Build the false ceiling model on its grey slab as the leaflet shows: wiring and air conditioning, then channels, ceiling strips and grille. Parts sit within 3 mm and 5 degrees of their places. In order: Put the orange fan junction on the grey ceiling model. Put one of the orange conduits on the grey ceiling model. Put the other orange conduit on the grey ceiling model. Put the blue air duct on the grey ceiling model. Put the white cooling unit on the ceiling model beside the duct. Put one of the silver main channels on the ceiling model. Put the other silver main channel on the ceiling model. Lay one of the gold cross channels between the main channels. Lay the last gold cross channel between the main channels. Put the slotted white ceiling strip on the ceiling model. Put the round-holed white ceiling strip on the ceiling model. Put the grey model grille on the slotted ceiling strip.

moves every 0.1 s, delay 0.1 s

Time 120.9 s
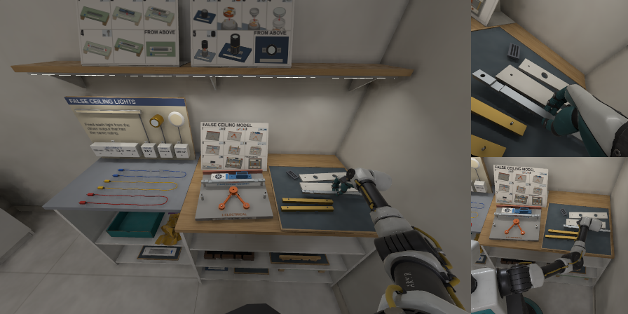C536 R630655384495600502506498600012t515535625i521561624m504561623r490540566l479539560e598598286

R488477498501499500500
R479475497
R467478497500498500500
R456483497499497500500
R448489497499496500500
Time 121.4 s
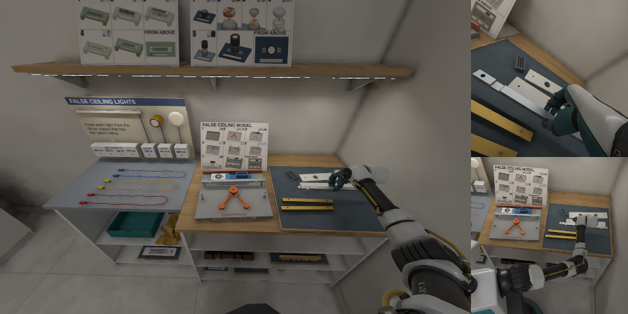C536 R620647384495600503504498600012t515535625i521561624m504561623r490540566l479539560e603596280

R444492497500496500500
R442494497500496500500
R443494497499496500500
R442494497499496501500
R443494497500496501500
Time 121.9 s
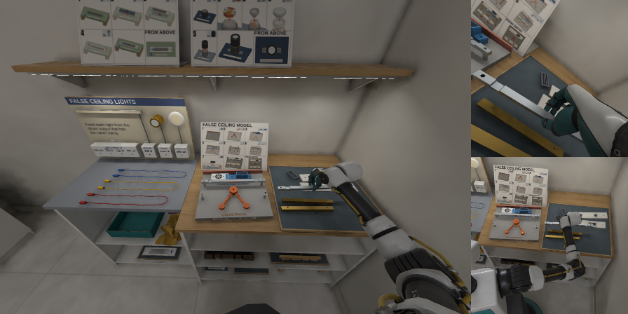C536 R593644382495600501497499600012t515535625i521561624m504561623r490540566l479539560e601603277

R443494497500497500500
R443494497499496500500
R443494498499496500500
R443494498499496500500
R446494497500496500500
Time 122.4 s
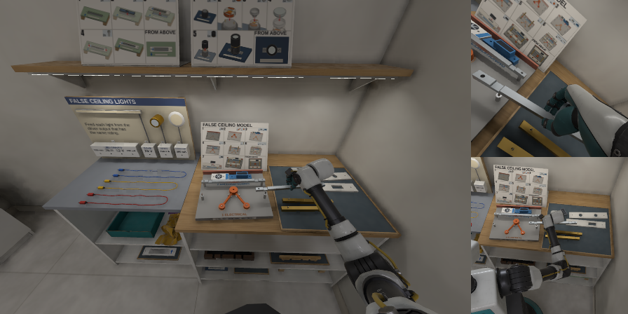C536 R565642382495600500491499600012t514535625i521561624m504561623r490540566l479539560e584617281

R449494497500497500500
R457495497499497500500
R464495498
R474496498500498500500
R481496498
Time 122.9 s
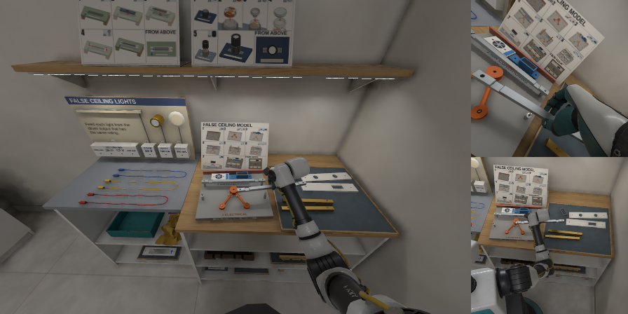C536 R544641381495600499487500599012t514535625i521561624m504561623r490540566l479539560e563625285

R490497498500499500500
hold
hold
hold
R499497499
R499497500
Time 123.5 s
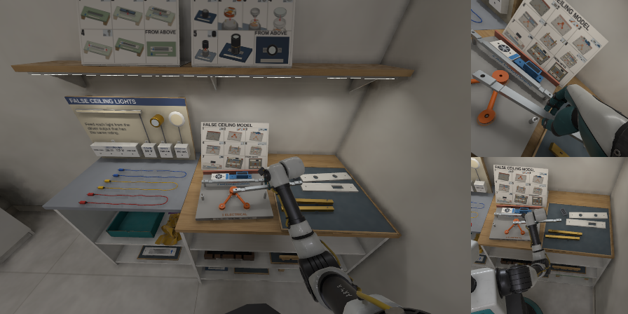C536 R540640381495600499486501599012t514535625i521561624m504561623r490540566l479539560e557626286

R500498500
R500498500
hold
hold
hold
B501504498
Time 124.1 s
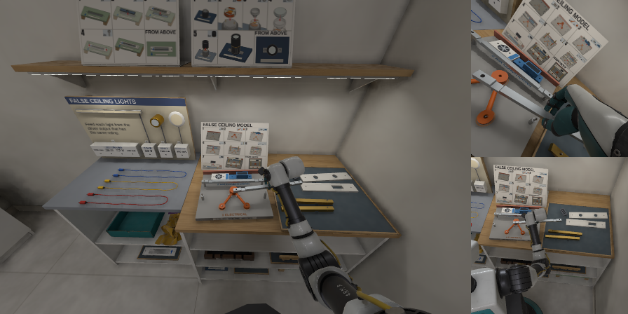C536 R541640381495600499486500599012t514535625i521561624m504561623r490540566l479539560e557626286

B504514490
B509528481
B513541473
B516550467
B518553465
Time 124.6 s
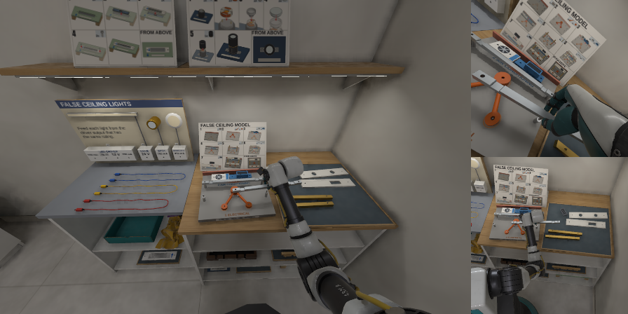C536 R539640381495600499485500599012t514535625i521561624m504561623r490540566l479539560e555626286

B517551466
B515544470
B511533478
B506518488
hold
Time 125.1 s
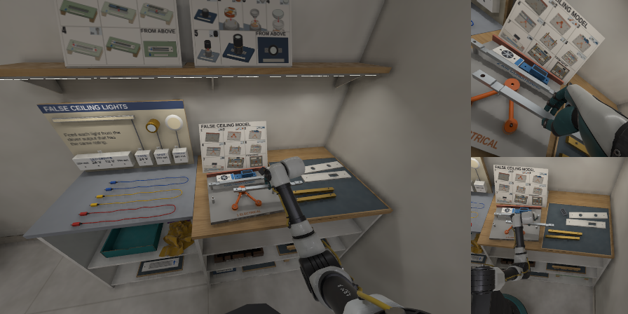C536 R542640381495600499486501599012t514535625i521561624m504561623r490540566l479539560e561626286

hold
hold
hold
hold
hold
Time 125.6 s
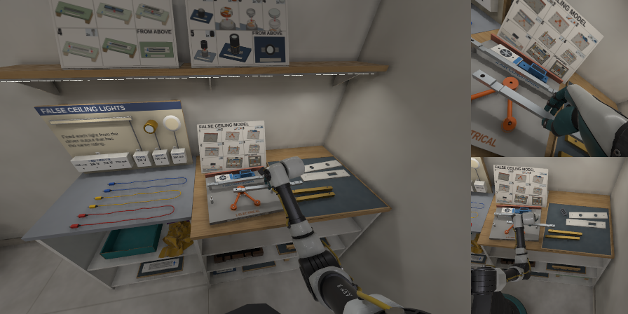C536 R540640381495600499486501599012t514535625i521561624m504561623r490540566l479539560e557626286

hold
hold
hold
hold
hold
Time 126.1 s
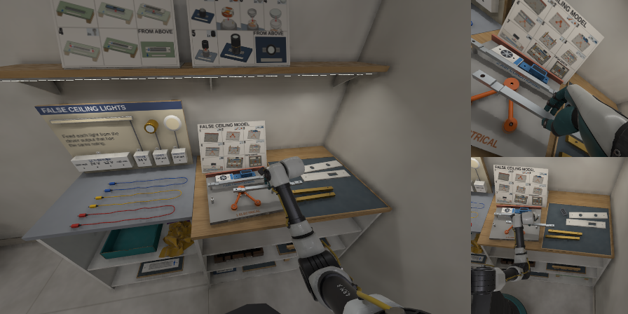C536 R541640381495600499486500599012t514535625i521561624m504561623r490540566l479539560e557626286

R491497498
R483497498500499500500
R472498498500498500500
R464498498500497500500
R456498497499497500500
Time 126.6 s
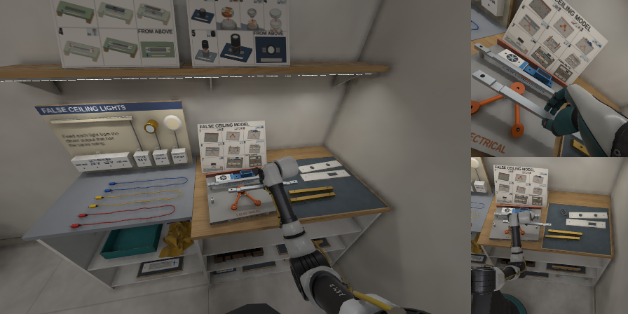C536 R531641381495600499483501599012t514535625i521561624m504561623r490540566l479539560e547627287

R451498497499497500500
R453499497500497500500
R461500498500498500500
R476505498
R489509499500499500500
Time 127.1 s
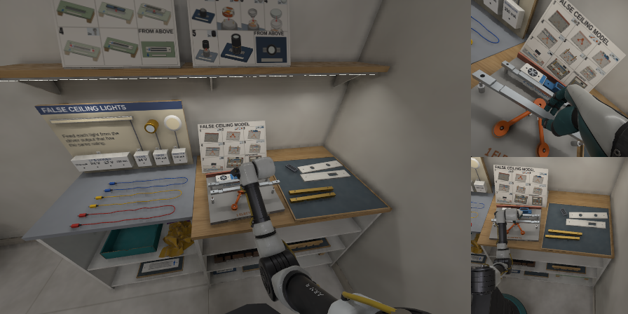C536 R512642380495600497479502598012t514535625i521561624m504561623r490540566l479539560e529627286

R498508498
hold
hold
hold
hold
hold
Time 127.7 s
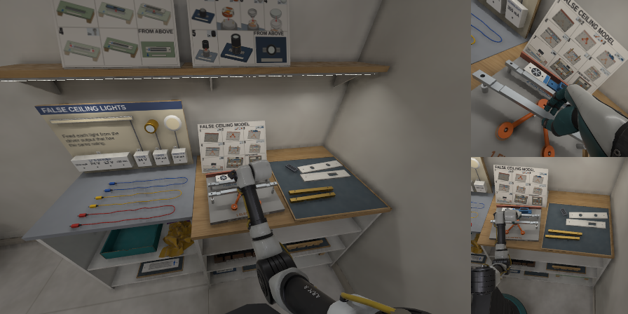C536 R511644380495600497479502598012t514535625i521561624m504561623r490540566l479539560e528627285

hold
R500502499
R501506499499501500500
R500509499
R500508499
R499505499
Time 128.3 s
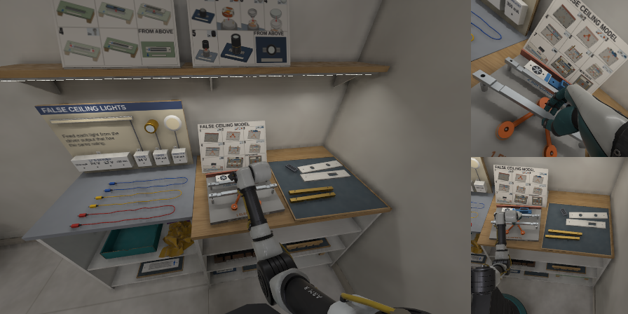C536 R511647380495600496480503598012t514535625i521561624m504561623r490540566l479539560e529627285

hold
hold
hold
hold
R500502499
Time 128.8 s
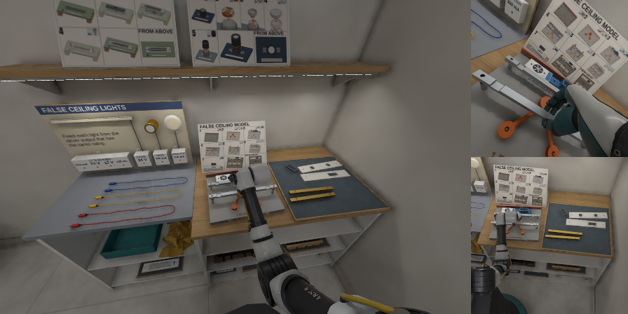C536 R511649380495600496480503598012t514535625i521561624m504561623r490540566l479539560e529628284

R500507499
R500506498
hold
R499498499
R499498499
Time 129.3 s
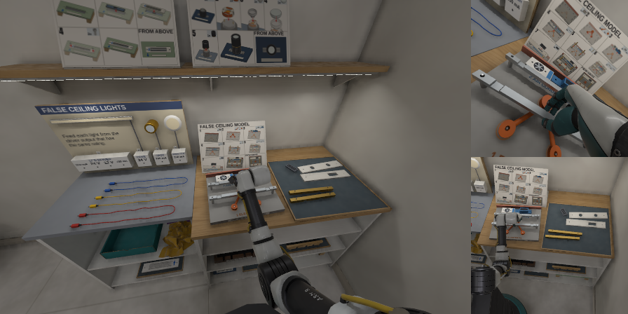C536 R511651380495600496480503598012t514535625i521561624m504561623r490540566l479539560e529628284

hold
Rt500507498i500497499m500497499
Rt501500500i500499500m500499500
R499497499t500498500i500502500m500502500
Rt500496500i500504500m500504500
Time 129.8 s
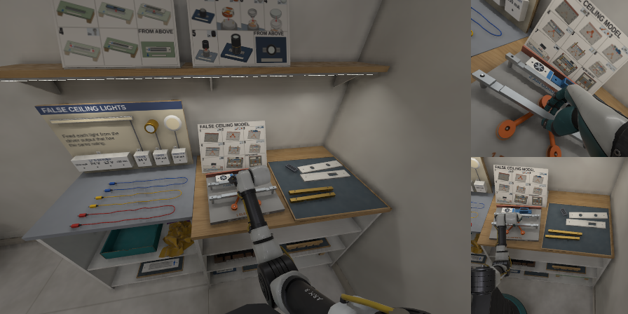C536 R511651380495600496480503598014t515533625i521562625m504562624r490540566l479539560e529628284

R500492499t500491499i500507500m500507500
R501484499i501506500m501506501
R511480501500500501500t500496499i502501500m502502501
R529484503500501502500i502499501
R547491505500501502500m502499501
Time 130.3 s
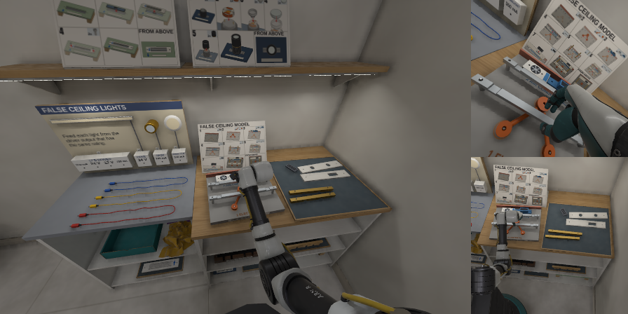C536 R514646381494600496480502598028t515525624i523568625m505568624r490540566l479539560e531628286

R557496506501501503500
R560497507501501503500
R561497508501502503500
R560497508501502503500
R560497507501501503500
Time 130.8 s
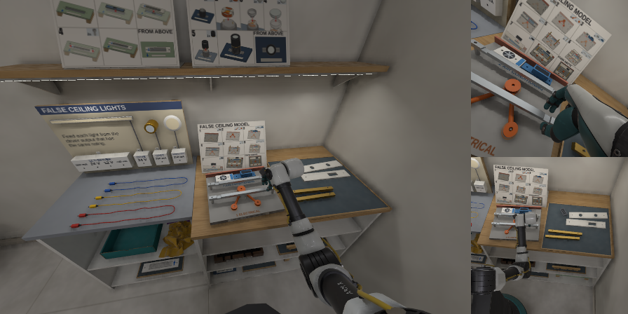C536 R542645385489599498482500598027t515526624i524567626m506568625r490540566l479539560e558625287

R561497507501501503500
R561497507501501503500
R561497507501502503500
R560497507501502503500
R560497507501502503500
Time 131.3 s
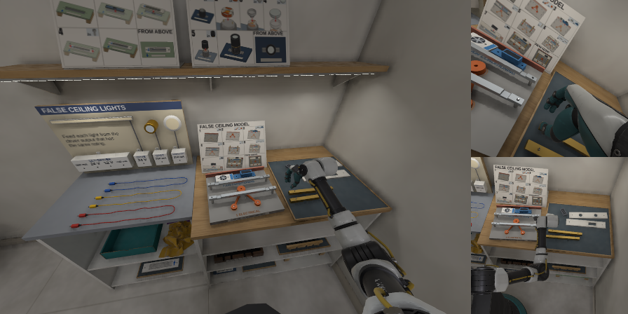C536 R572644389484599499484499599026t515526624i524567626m506568625r490540566l479539560e584613286

R560497508
R557500507501501502500
R551506506501501502500
R537513504501501502500
R519517501
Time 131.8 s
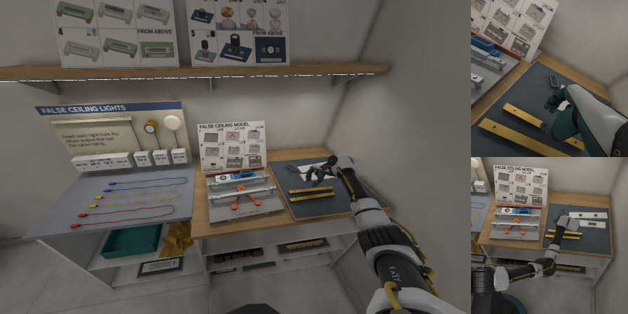C536 R602647393479598500486497599026t515526624i524567626m506568625r490540566l479539560e591600293

R504515499
R499507498
hold
hold
hold
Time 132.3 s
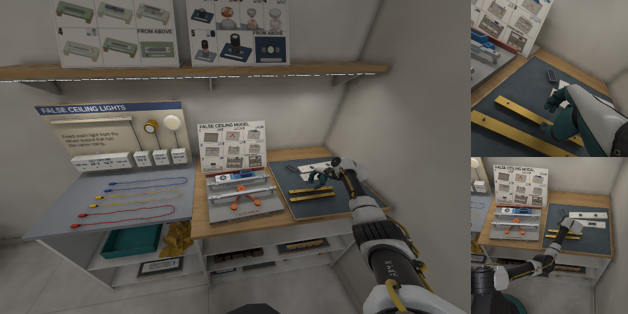C536 R603651393479598501486496599026t515526624i524567626m506568625r490540566l479539560e589600295

hold
R498504498
R498510498
R498516497
R499517498
R499516498
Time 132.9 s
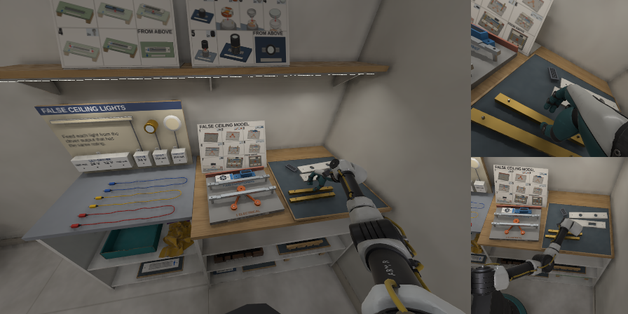C536 R603657393479598500486497599026t515526624i524567626m506568625r490540566l479539560e587601296

R499512498
R499506497
R499500498
hold
hold
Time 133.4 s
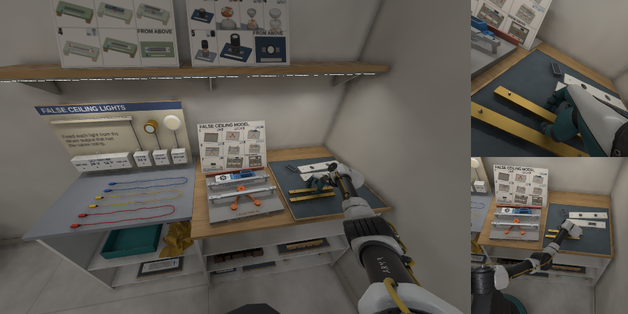C536 R603662393479598501486496599026t515526624i524567626m506568625r490540566l479539560e585600298

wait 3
R498497497
R498497496
hold
hold
R499497498
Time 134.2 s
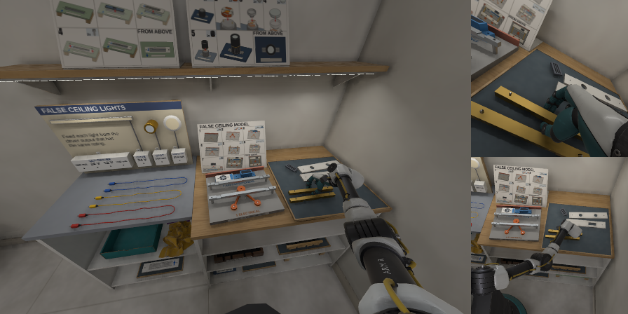C536 R603661393479598501486496599026t515526624i524567626m506568625r490540566l479539560e585601297

hold
Rt500504501i498497500m498497501
Rt500507500i498494499m498494498
Rt500507500
Rt501509499i499494498m499494497
Rt501509499i500494498m499494498
Rt501511498i500494498m499494497
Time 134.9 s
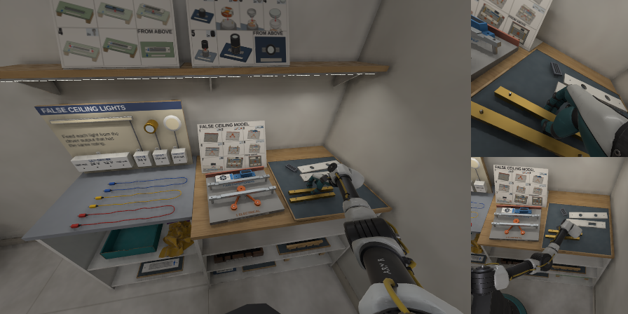C536 R603661393479598501486496599015t515532625i522562625m504562624r490540566l479539560e585601297

Rt501512497m500494497
Rt500512497
hold
hold
R499492498t500512497
R499485498
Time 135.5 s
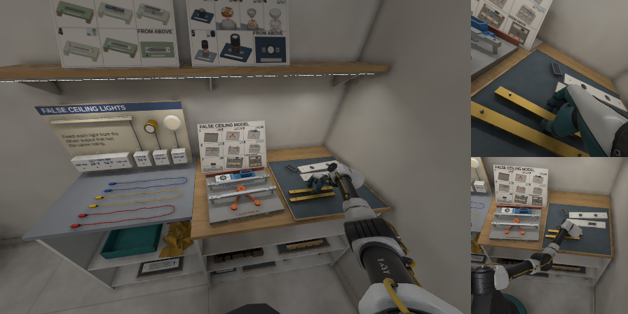C536 R603661393479598500486496599014t515533625i522561625m503561623r490540566l479539560e585601297

R499481498
R498482498500501500500
R498487498
hold
hold
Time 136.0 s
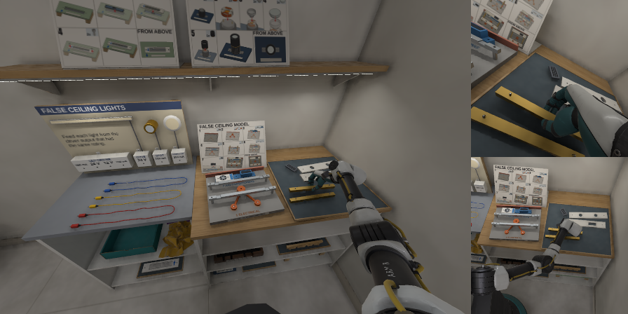C536 R603655393479598500487497599014t514533625i522561625m503561623r490540566l479539560e588601294

hold
R497490498501501500500
R495482498501503499500
R490476498500506499500
R484476499499510500500
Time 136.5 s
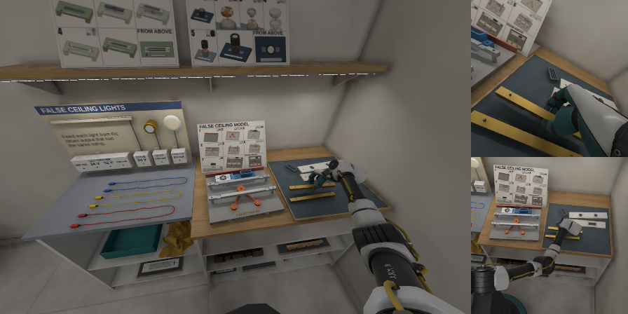C536 R602652393479598502490496599014t514533625i522561625m503561623r490540566l479539560e590602291

R477481500500514500500
R472488500500518500500
R468493500500520500500
R467494501500521501500
R467495501500521500500
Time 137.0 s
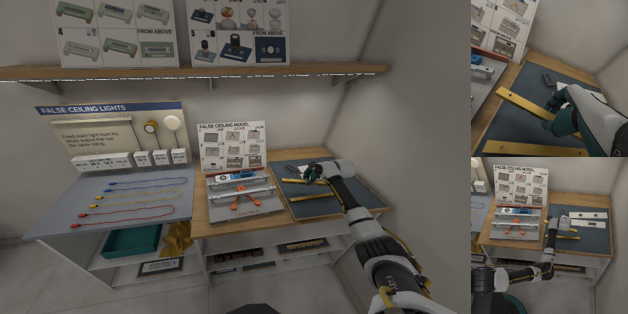C536 R591646394480598506514497599014t514533625i522561625m503561623r490540566l479539560e589608286

R467495501500521500500
R467494501500521500500
R467494501500521500500
R467495500500522500500
R467494501500521500500
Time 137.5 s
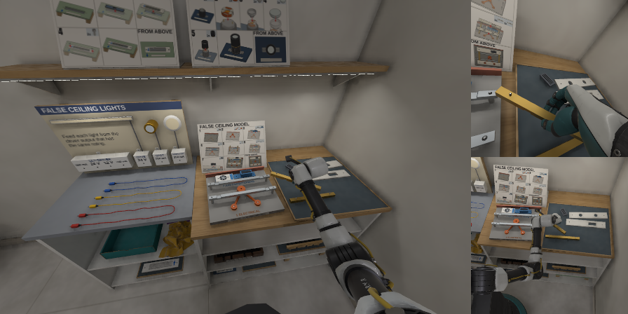C536 R576644395483598512548497588014t514533625i522561625m503561623r490540566l479539560e573618288

R467495501500521500500
R468495501499521500500
R467496500499521500500
R468495501500521500500
R468495501500521499500
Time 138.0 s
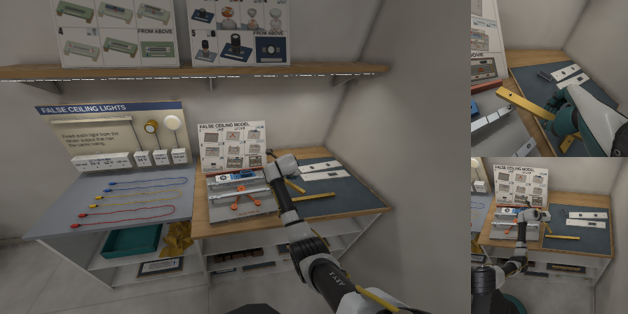C536 R558643396489598518579498561014t514533625i522561625m503561623r490540566l479539560e545621295

R468494501500521499500
R468494501500520500500
R470495501500519500500
R474496500500516500500
R479498500500513500500
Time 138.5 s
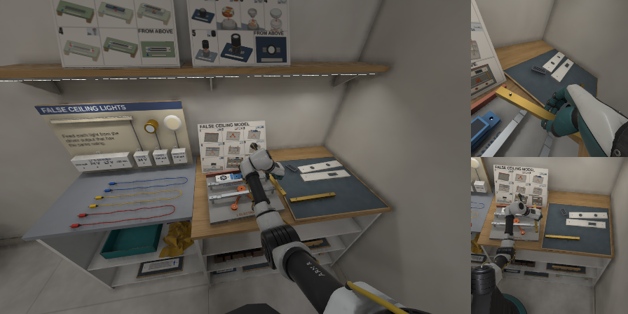C536 R545642397495598520594498533014t514533625i522561624m503561623r490540566l479539560e530615300

R487504499500508500500
R494509499
R499508499500501500500
hold
R499498499
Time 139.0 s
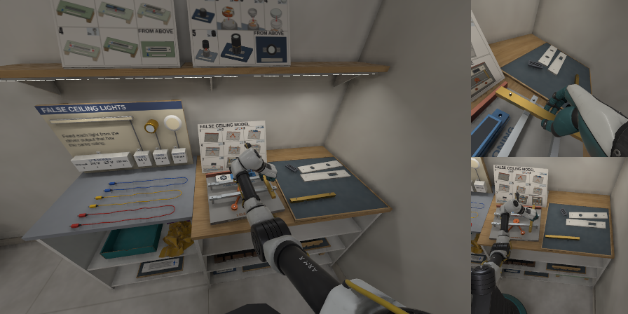C536 R540645397498598521598498521014t514533625i522561624m503561623r490540566l479539560e525612303

hold
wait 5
R500498499
hold
hold
hold
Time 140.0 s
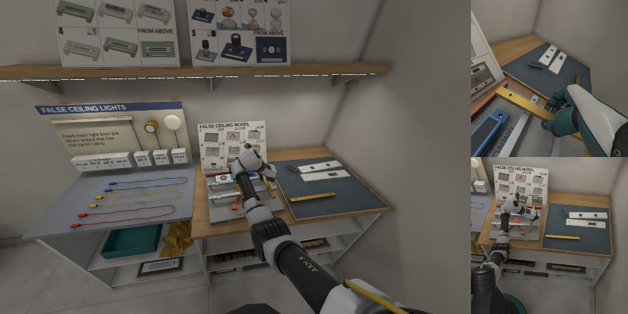C536 R539645398498598521598498521014t514533625i522561624m503561623r490540566l479539560e525612303

R500498499500500502500
R501498499500499503500
R502499499500499504500
R501500499500500504500
R501503499500500503500
R500506498
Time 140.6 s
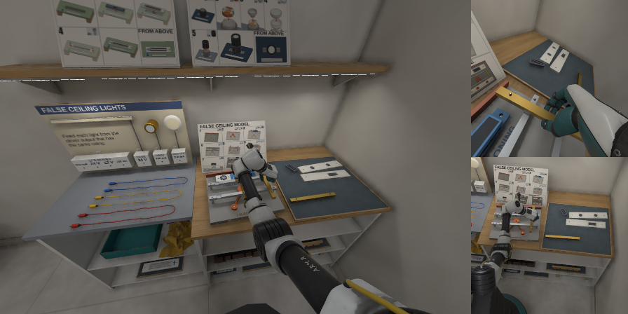C536 R540646398492598521598503522014t514533625i522561624m503561623r490540566l479539560e527612303

R500508498
R499508498
R499505499
hold
hold
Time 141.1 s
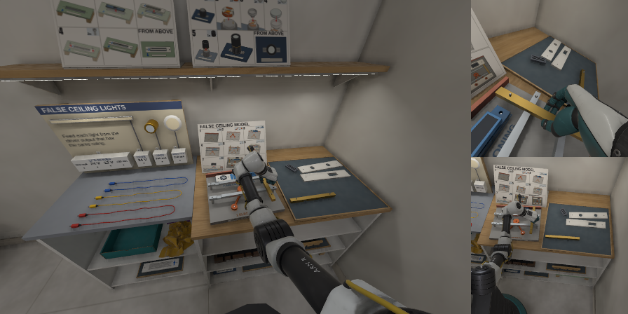C536 R540650398491597521598504522014t514533625i522561624m503561623r490540566l479539560e527613302

hold
hold
Rt500506499i500498499m500497499
R499497499t501500500i500500501m500499500
R499496499t500498500i500502500m500502500
R499495499t500496500i500504500m500504500
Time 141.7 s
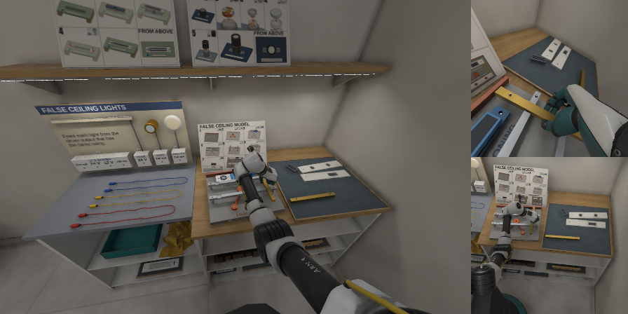C536 R540650398491597521598504522016t514531626i522562625m503562623r490540566l479539560e527613302

R500488499t500490499i500508500m500509501
R502482498500499500500t501492499i501507501m501508502
R510483496500493500500t501496499i501503500m502503501
R518489493500487499500t500501499i501500500m502499501
R525495491500482499500t500502500
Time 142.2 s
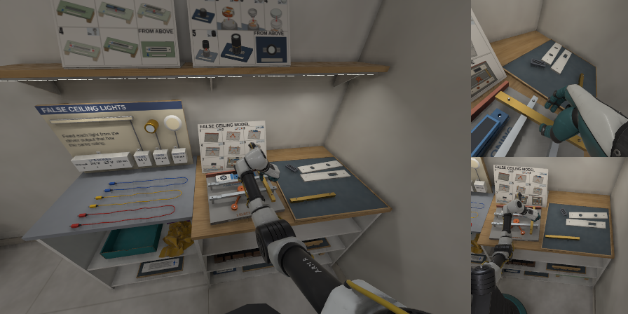C536 R543645397490597520596504527031t515523625i523569625m505570625r490540566l479539560e529613302

R528497491500480499500
R529499492500480499500m501500500
R528499492501480499500
R528499491501480499500
R529499491501479499500
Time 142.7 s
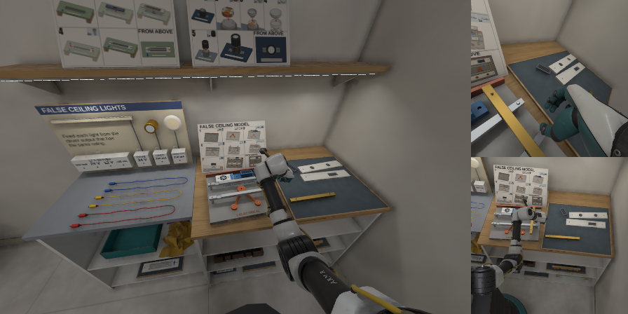C536 R556645394486598516582502558029t515525625i523569625m506568625r490540566l479539560e544622295

R529499491501479499500
R529499491501479499500
R528499491501480500500
R529499492501480500500
R528498492501480500500
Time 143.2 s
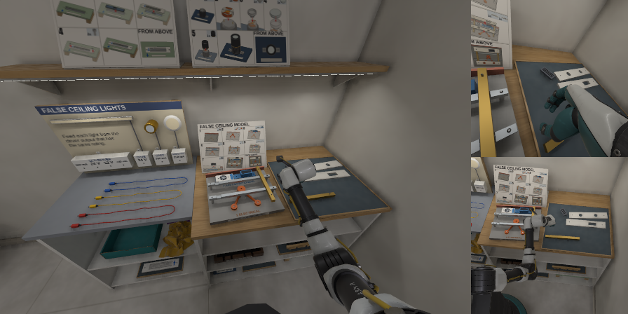C536 R572645389482598511553500585029t515525625i523569625m506569625r490540566l479539560e572621285

R528498491501480499500
R528498491501480499500
R528499491501480500500
R528499492501479500500
R529499491501479500500
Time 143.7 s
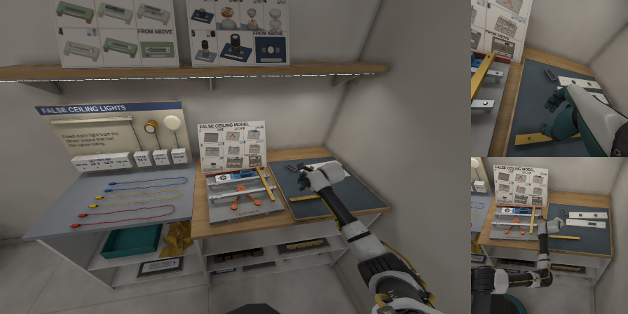C536 R586646385480598506520498598029t515525625i523569625m506569625r490540566l479539560e594610278

R529499491501480500500
R528499492501480500500
R526501492501481500500
R522502493501484500500
R514509495501489501500
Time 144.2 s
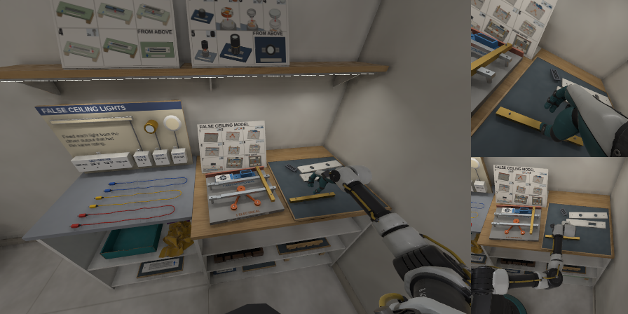C536 R598647382480598501490497599029t515525625i523569625m506569625r490540566l479539560e603599277

R506514497
R500511498500498500500
hold
hold
R499498499
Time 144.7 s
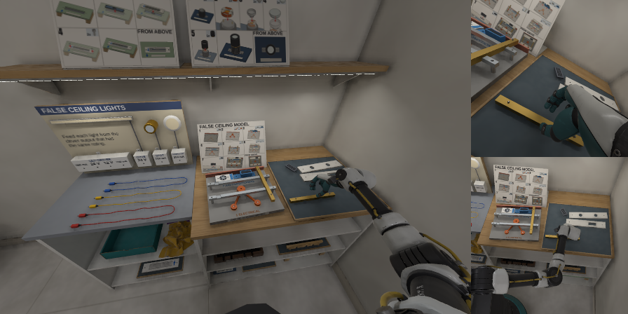C536 R601651381479598500482496598029t515525625i523569625m506569625r490540566l479539560e603599278

hold
hold
R499504499
R499511499
R499517499
R499517499
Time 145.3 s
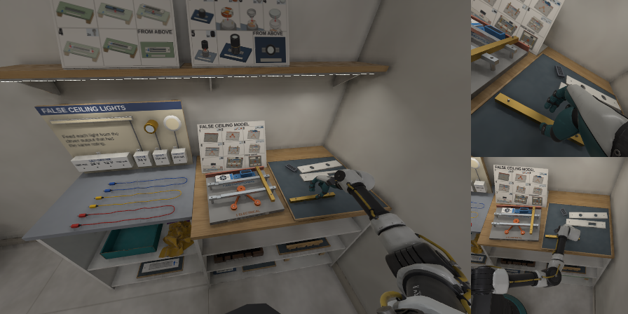C536 R601656381479598500482497598029t515525625i523569625m506569625r490540566l479539560e600601279

R498516499
R498512499
R499507499
hold
hold
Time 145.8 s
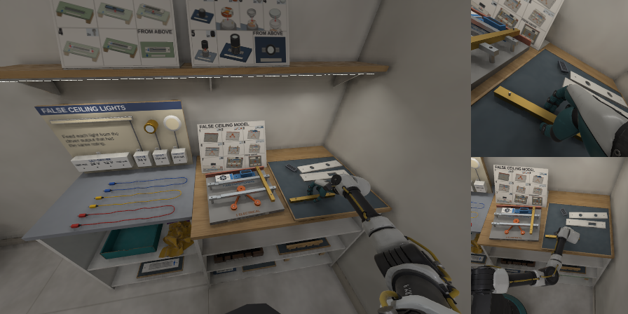C536 R601662381479598500482497598029t515525625i523569625m506569625r490540566l479539560e597604280

hold
Rt500507500i499497500m498497500
R499498498t500508500i499496500m498494498
Rt501509500i499496500
Rt501509499i499495499m499494498
Rt502511498i499495499m500495499
Rt501512497i500495499m499495499
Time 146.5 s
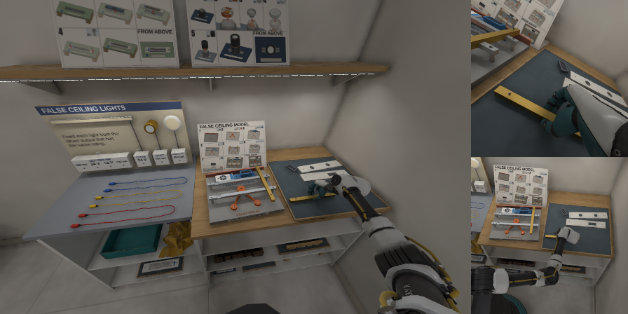C536 R601662381479598500482497598015t515533625i522564625m504563624r490540566l479539560e598604280

Rt500512497i500495499m500494498
hold
Rt499512497m500494497
hold
Rt499513496
R499498499
hold
R499495499
R499489499
R499483499
